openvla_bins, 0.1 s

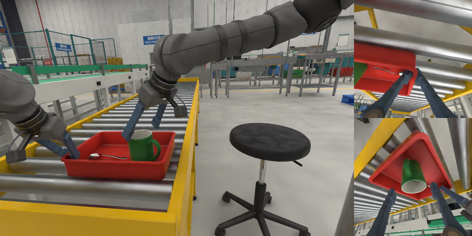R -107 33 528, -42 70 58, -61 26 -75, 102. L -326 120 531, 11 68 73, -99 1 14, 3. Camera 304, -5 -95 -30

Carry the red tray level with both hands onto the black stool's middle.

131 125 128 122 138 130 127 128 128 128 128 128 128 0
